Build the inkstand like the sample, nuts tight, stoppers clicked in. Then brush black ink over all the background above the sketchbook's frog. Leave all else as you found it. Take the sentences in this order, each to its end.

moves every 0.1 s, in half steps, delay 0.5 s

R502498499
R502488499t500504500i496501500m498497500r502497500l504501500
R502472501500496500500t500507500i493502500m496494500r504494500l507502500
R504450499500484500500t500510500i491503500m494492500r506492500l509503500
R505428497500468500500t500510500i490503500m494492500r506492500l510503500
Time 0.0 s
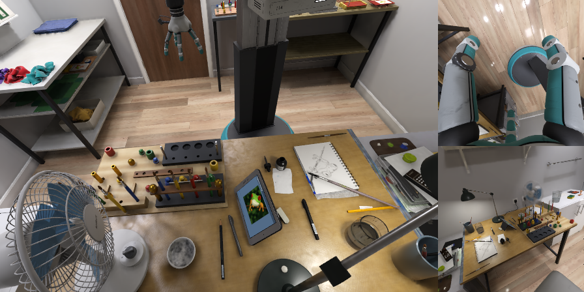C550 R454608502500600500596500527158t500410647i585472647m553573647r447573647l415472647e512462509

R510412493500454500500t500509500i490503500m494492500r506492500l510503500
R517404486500442500500t500506500i490504500m494491500r506491500l510504500
R528404475500434500500t500505500i490504500m494491500r506491500l510504500
R537410465500428500500t500505500i491503500m494492500r506492500l509503500
R546422457500422500500t500507500i496501500m498497500r502497500l504501500
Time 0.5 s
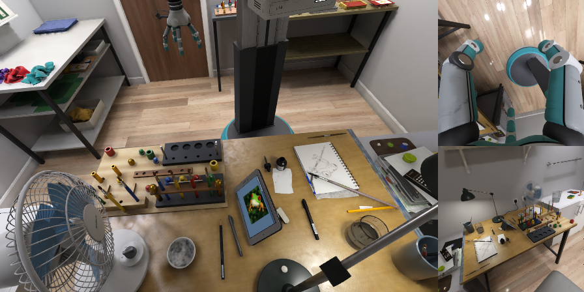C550 R454600502500600500594500535146t500419647i577475647m548565647r452565647l423475647e516459509

R554436451501418498500t500507500i496501500m498497500r502497500l504501500
R559450446501418498500t500500501i494502500m496495500r504495500l506502500
R562466443501418498500t500511500i477507498m486481498r514480498l523507498
R561478441501418498500t500500499i500500499m499500500r501500500l500500499
R560486442498418499500t500502499i505498500m503504500r497504500l495498500
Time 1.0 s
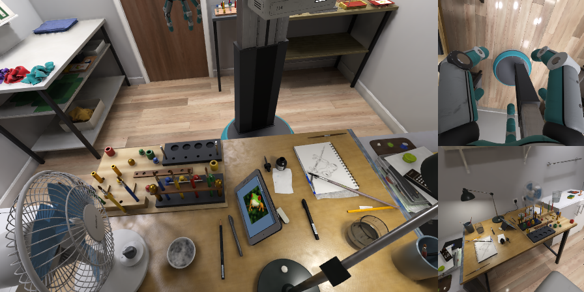C550 R461575495499600500556501583119t500430647i563480647m539553647r461553647l437480647e537448510

R560492442498418499500t500500499i509497500m505507500r495508500l491497500
R560498444501420498500t500501500i505498500m503504500r497504500l495498500
R558500444501420498500
R557500446499418498500
R557500446499418498500i501500500l499500500
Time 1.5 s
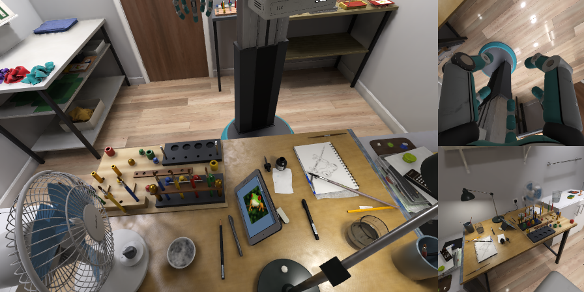C550 R478564480499600501480499598098t500437647i552483646m532544647r468544647l448483646e554444511

R557500448498418499500
R555500447498418499500
R555500447501420498500
R555500445501420498500
R555498445498418499500
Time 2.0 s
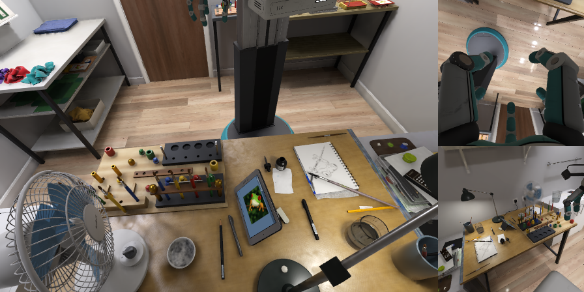C550 R494564465500600500416499554109t500437647i559480647m537550647r464550647l441480647e562443513

R557498448498418499500
R559500448501418498500
R557500446501418498500
R558500444499420498500
R560500442499420498500
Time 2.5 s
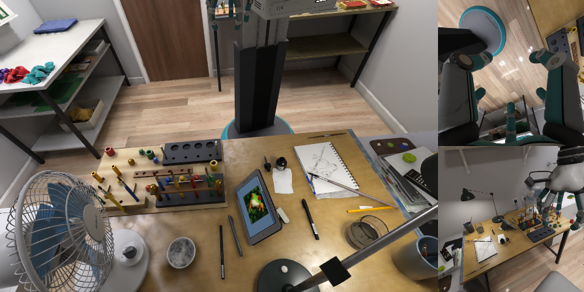C550 R510564449499600501402500478109t500437647i559481647m537551647r464550647l441481647e564443513

R563498441498418499500
R565498440498418499500
R566500438501418498500
R569500435501420498500
R571500433499422498500
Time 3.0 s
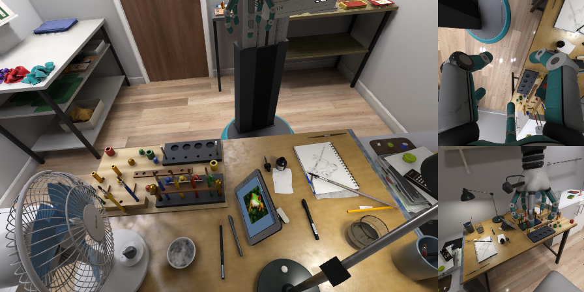C550 R527564434500600500447500415109t500437647i559481647m537551647r464550647l441481647e563443510

R572502431498424499500
R572502431498430499500
R569504435501440498500
R562506443501450498500
R548510458498464499500
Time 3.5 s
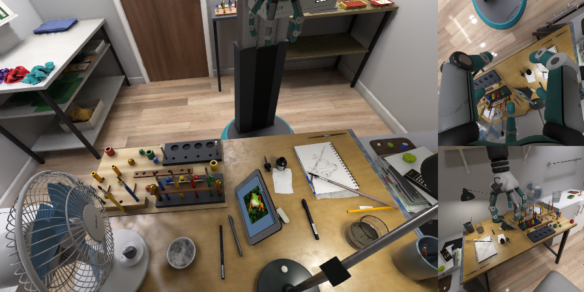C550 R546564416500600501523501403109t500437647i559481647m537551647r464550647l441481647e562444500

R528510475498478499500
R512506489499490498500
R503502497
R498500501498500499500
hold
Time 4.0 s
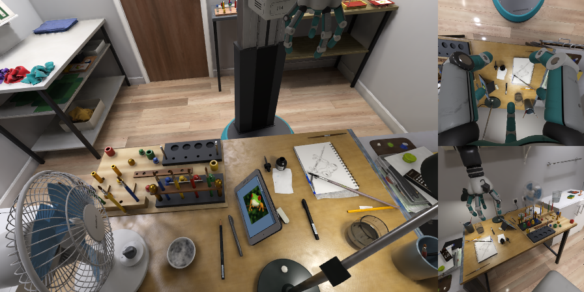C550 R565565398499600501573501432109t500437647i559481647m537551647r464550647l441481647e565448485

R499498502
R499498502
hold
R497498503
R497496503
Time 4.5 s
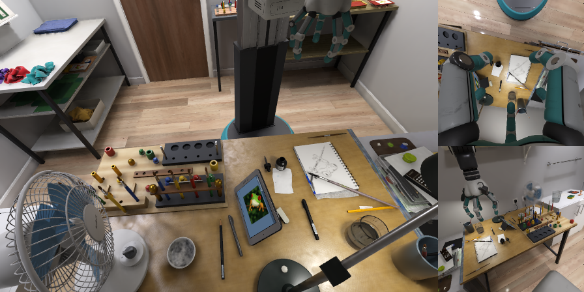C550 R567567395500600500578500438109t500437647i559481647m537551647r464550647l441481647e566450482

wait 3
B500498500
B501492498
B502485496
B504477495
B505469494
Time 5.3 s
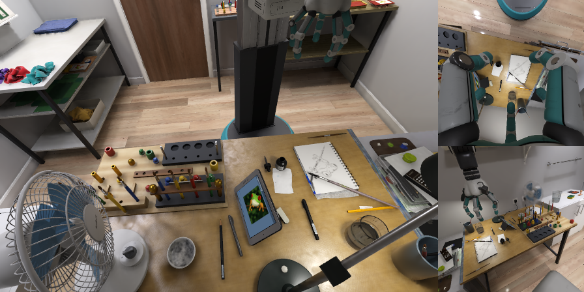C550 R567567396500600500578500438109t500437647i559481647m537551647r464550647l441481647e566450482

B505462492
B506456491
B507451490
B508446488
B508441487
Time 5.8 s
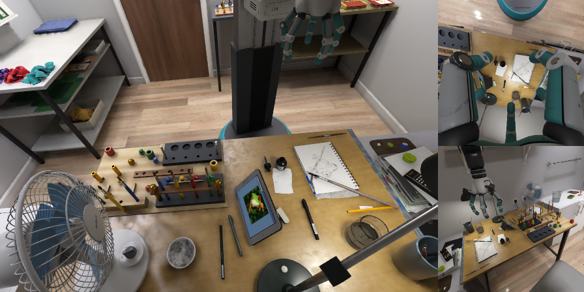C550 R559567392500600500577500437109t500437647i559481647m537551647r464550647l441481647e560450479

B508437487
B509435486
B509433485
B509432485
B509431485
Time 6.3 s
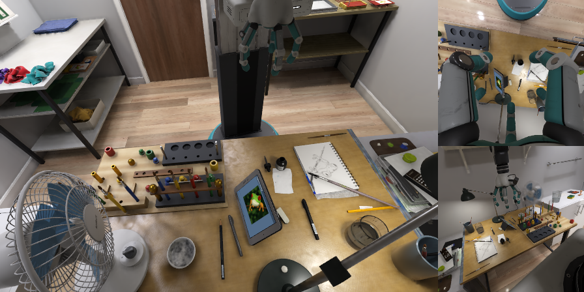C550 R528567382500600500575500434109t500437647i559481647m537551647r464550647l441481647e535450469

B510431486
B510433486
B509435486
B508438486
R501498504 B508442488
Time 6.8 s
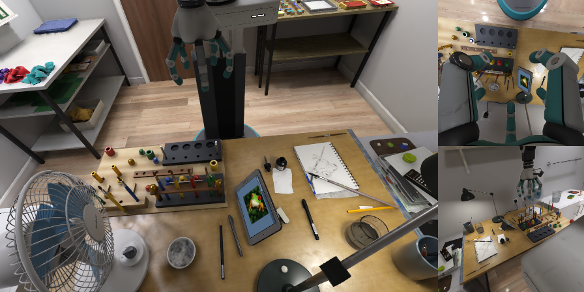C550 R485567370500600500571500429109t500437647i559481647m537551647r464550647l441481647e497450457

B507447489
B507452490
B506458490
B505464492
B504471494
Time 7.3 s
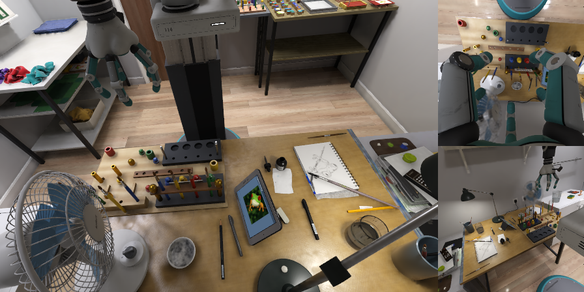C550 R442567360500600500567500426109t500437647i559481647m537551647r464550647l441481647e459449447

B503478495
B502486497
B501493499
hold
hold
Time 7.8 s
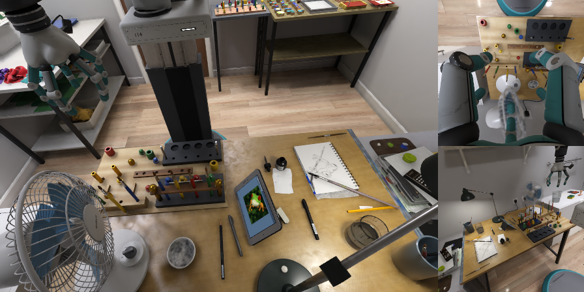C550 R414567355500600500564500423109t500437647i559481647m537551647r464550647l441481647e432449441

hold
hold
hold
R498500501
R499508504e500510500
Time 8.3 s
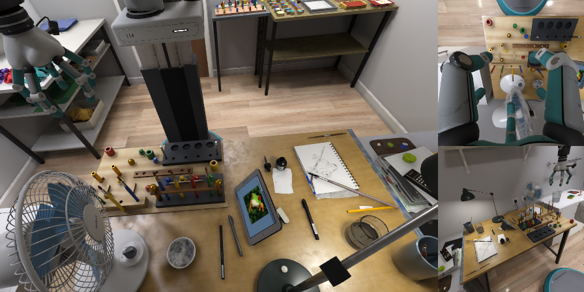C550 R408567355500600500564500423109t500437647i559481647m537551647r464550647l441481647e424449439

R499520504e499522502
R499532502e500534500
R499544502e499540496
R499548502e499542496
R499544502e499542498
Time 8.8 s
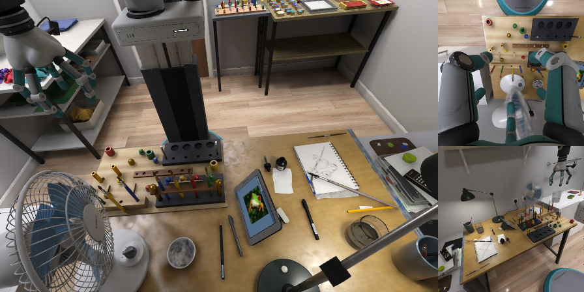C550 R408567354500600500564500423109t500437647i559481647m537551647r464550647l441481647e424450439

R499540502e500540500
R499538504e500540500
R499536504e500540500
R498536501e500540500
R498538501e500540500
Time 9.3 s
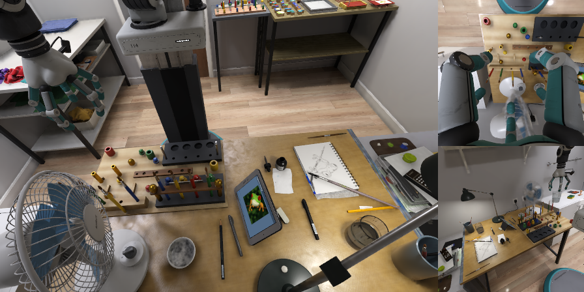C550 R408579354500600500564500423109t500437647i559481647m537551647r464550647l441481647e424459438

R499538502e500540500
R499536502e499540502
R499536502e499540502
R499532502e501540502
R499520502e500532506
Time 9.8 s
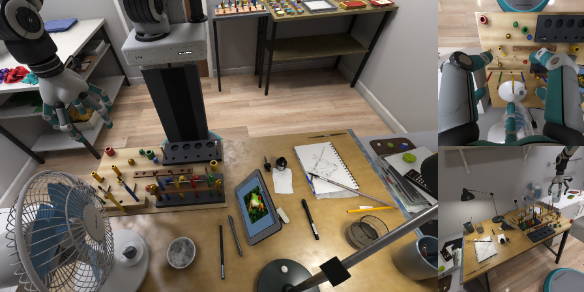C550 R408590355500600500564500423109t500437647i559481647m537551647r464550647l441481647e424470438

R499506502
hold
hold
hold
hold
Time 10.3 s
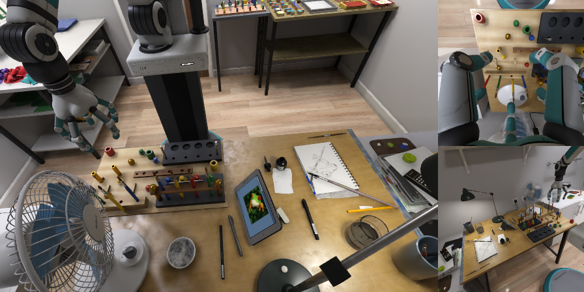C550 R408600355500600500564500423109t500437647i559481647m537551647r464550647l441481647e424481439

R499490504t500502500i498501500m500499500r500499500l502501500
R497480503t500505500i495502500m497496500r503496500l505502500
R489476501500502500500t500508500i492503500m495494500r505494500l508503500
R479478500500504500500t500510500i490503500m494492500r506492500l510503500
R461484499500506500500t500511500i489503500m493491500r507491500l511503500
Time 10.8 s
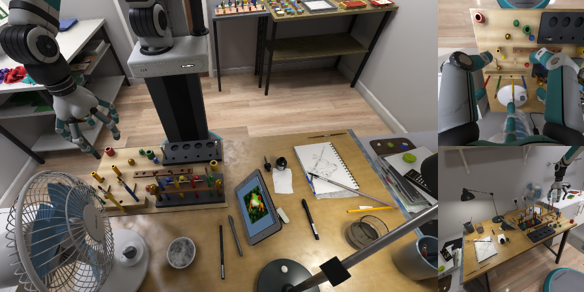C550 R408600354500600500564500423109t500437647i559481647m537551647r464550647l441481647e424483439

R442490498500510500500t500512500i489504500m493490500r507490500l511504500
R432496497500514500500t500512500i489504500m493490500r507490500l511504500
R426502495500518500500t500511500i489504500m493490500r507490500l511504500
R430518496500520500500t500511500i488504500m493490500r507490500l512504500
R440538497500520500500t500511500i488504500m493490500r507490500l512503500
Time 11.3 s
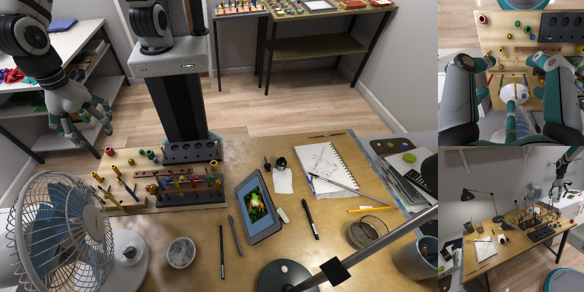C550 R405595354500600500562500422092t500447647i551483647m532544647r468544647l449484647e424482441

R454556499499520502500t500511500i488504500m493490500r507490500l512503500
R466568501499522502500t500511500i489503500m493490499r507490499l511504500
R477574502500522500500t500504498i495501498m496495497r504495497l505502498
R483576501498522499500t500514494i482506491m488484491r512484491l518506491
R489576501498522501500t500502500i498501500m499498500r501498500l502501500
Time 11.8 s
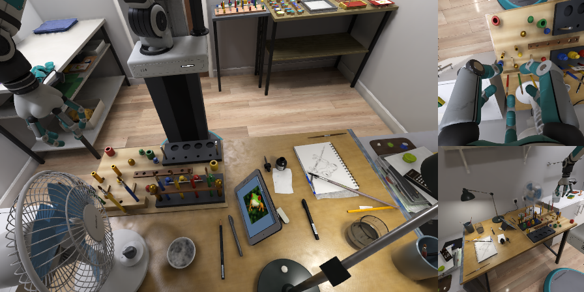C550 R386598353500600500549500413057t500464647i535489647m522530647r479530647l465489647e418485437

R495576503499520502500t500501502i500500502m500500502r500500502l500500502
R498574501500516500500t500501499i497501499m498498499r502498499l503501499
R498568501500514500500t500515491i479507487m487483487r513483487l521507487
R498556501500510500500t500501500i499500500m500499500r500499500l501500500
R499544502498506499500t500504499i495502498m497495498r503495498l506502498
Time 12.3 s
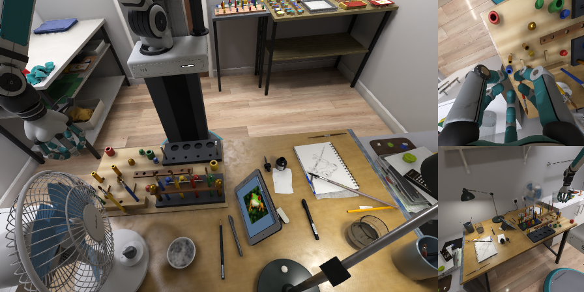C550 R378618352501600500530500404021t500480644i517494643m510515643r490514643l482494643e411491427

R501532502t500503499i496502498m497496498r503496498l504502498
R501522502t500494503i508498504m505507504r495507504l492498504
R501510502m506508505
hold
hold
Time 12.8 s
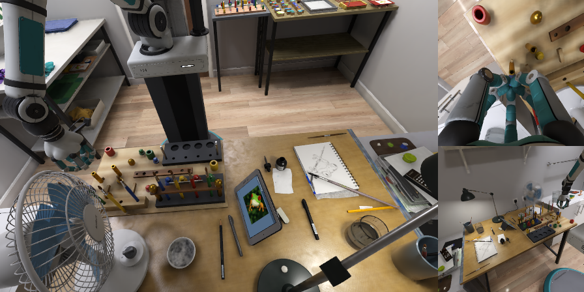C550 R378637352501600500517500401011t500485643i511496642m507510642r493510642l489496642e406500417

Ri502499501
R499500502
R500510500
R500520500
R502524501
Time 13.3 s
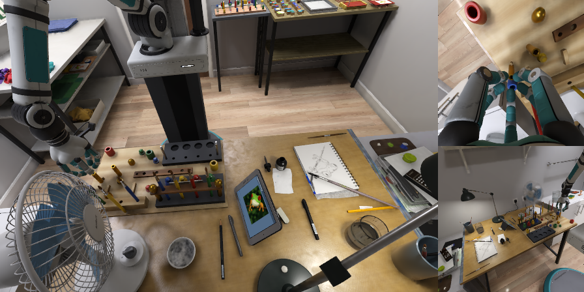C550 R378641352501600500516500401026t500479646i519494646m512517646r488517646l481494646e405502415

R502524501
R499522502
R499520502499500502500
R499518502
R502516501
R500508500500500500500
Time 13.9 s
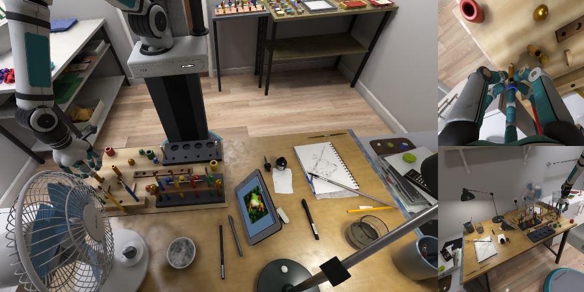C550 R378645352501600500516500401026t500478646i520493646m512517646r488517646l480494646e404505413

hold
hold
hold
R501498502t500503500i497501500m498498500r501498500l502501500
Rt500505500i496501500m498497500r502497500l504501500
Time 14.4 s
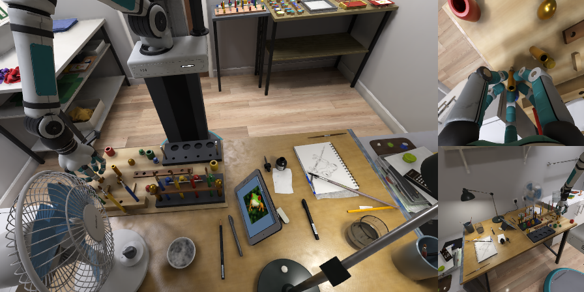C550 R378651352500600500516500401026t500478646i520493646m512517646r487517646l480494646e403508410

Rm497497500
Rt500505500i495502500m497496500r502497500l504501500
Rt500505500i496502500r502497500l504501500
Ri496502500m497496500r502497500l504501500
Rt500505500i495502500m497496500r503497500l504501500
Rt500499500i495501500m500499500r501498500l500500501
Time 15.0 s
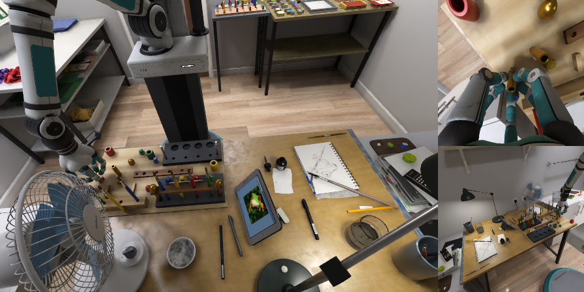C550 R378651352500600500516500401021t500482646i518494646m511515646r489516646l482494646e403508410

Rt500504498i495502497m497495497r503496497l505502497
Rt500510494i487504491m492488491r508489492l514505491
Rt500516490i480507485m487482485r513483486l521507485
Ri479507485m487482485r513483486l521506485
Ri480507486
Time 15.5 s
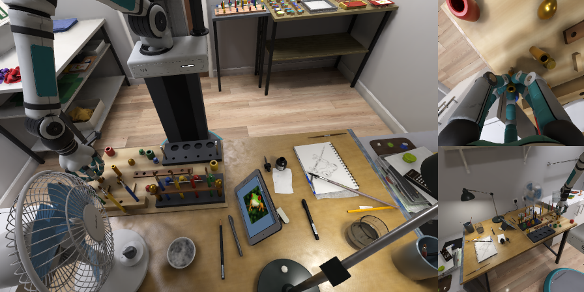C550 R378651352500600500516500401013t500487647i513496647m508512648r491513647l486495647e403508410

Rl520505487
hold
hold
R499482502
R501462502500498500500
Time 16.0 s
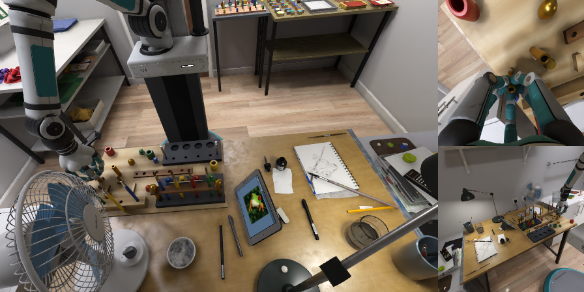C550 R378651352500600500516500401010t500489646i511496646m508511646r491511645l488497645e403508410

R506438502500494500500
R515422504500490500500
R535416510500488500500
R554420514500484500500i481508486r514485487l520504486
R572434517500482500500
R584450520501480498500
R591464522501478498500
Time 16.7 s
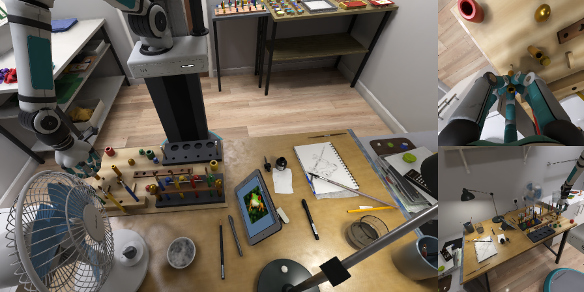C550 R378644352500600500518500402010t500489646i511496646m508511646r491511645l488497645e405504413

R595476523500476500500
R599486524500476500500
R600492523501476498500i481509486m487482485l520503487
R598496522501474498500
R597498524501474498500
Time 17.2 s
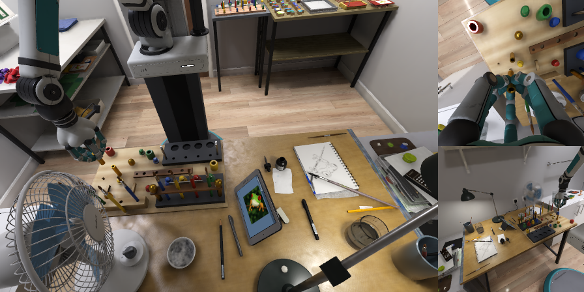C550 R395625356500600500533500406010t500489646i511496646m508511646r491511645l488497645e416491426

R597498524501474498500
R597498524501474498500
R597498524501474498500
R598498522500474500500
R597498524500476500500
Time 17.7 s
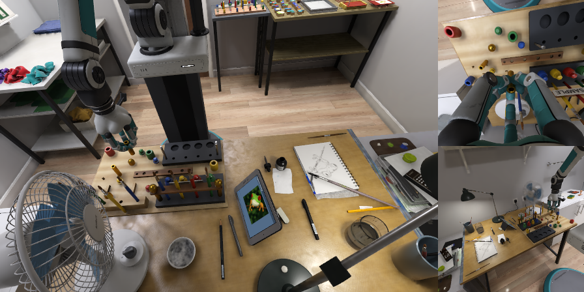C550 R422621362500600500555500416010t500489646i511496646m507511646r491511645l488496645e428486433

R597498524501478498500
R597498524501478498500
R597500524501480498500
R595502523501482498500
R589504522501484498500
